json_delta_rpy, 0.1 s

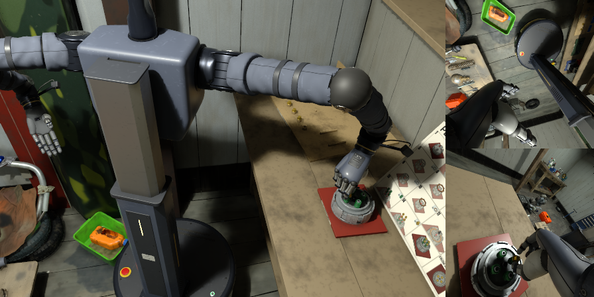R 30 -606 894, 1 0 -100, -88 47 -1, 9, tips 15 30 124, 15 64 125, 6 43 73, -10 41 66, -22 39 59. L 11 376 912, -63 -77 -9, -1 -11 99, 96, tips 15 12 123, 21 -106 124, 4 -106 125, -13 -107 122, -28 -104 102. Base. Camera -802 -437 1798, 70 19 -69, 25 -97 -1

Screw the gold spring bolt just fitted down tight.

{"right": {"rotation": {"roll": -0.3, "pitch": -0.1, "yaw": 10.7}, "grip": 0.10}}
